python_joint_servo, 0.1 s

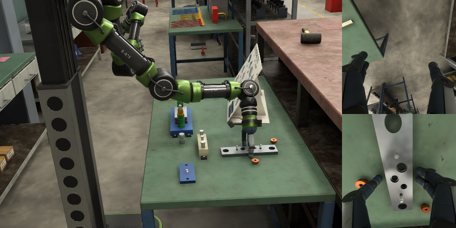R joints -11 33 52 -38 -93 -78, 642 -173 17, 0 2 -100, 0 100 2, 72, tips 0 -45 145, 12 44 146, -12 44 147. L joints 74 8 129 -50 -113 -126, 100 620 254, -6 15 -99, -91 39 12, 126, tips 0 75 145, 12 -74 147, -12 -74 147. Torso joints 714. Base. Camera 405 -1564 822, -4 91 -41, 100 2 -6
right.servo_j([-0.199, 0.576, 0.899, -0.664, -1.620, -1.360])
right.gripper.move(0.072)
right.move_thumb(0.000, -0.045, 0.145)
right.move_index(0.012, 0.044, 0.146)
right.move_middle(-0.012, 0.044, 0.147)
left.servo_j([1.291, 0.144, 2.257, -0.879, -1.965, -2.198])
left.gripper.move(0.126)
left.move_thumb(0.000, 0.075, 0.145)
left.move_index(0.012, -0.074, 0.147)
left.move_middle(-0.012, -0.074, 0.147)
torso.move(0.714)
base.move(0.000, 0.000, 0.000)

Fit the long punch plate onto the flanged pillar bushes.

right.servo_j([-0.198, 0.576, 0.895, -0.660, -1.616, -1.360])
right.gripper.move(0.065)
right.move_thumb(0.000, -0.040, 0.145)
right.move_index(0.012, 0.039, 0.146)
right.move_middle(-0.012, 0.039, 0.147)
left.servo_j([1.290, 0.144, 2.257, -0.880, -1.966, -2.198])
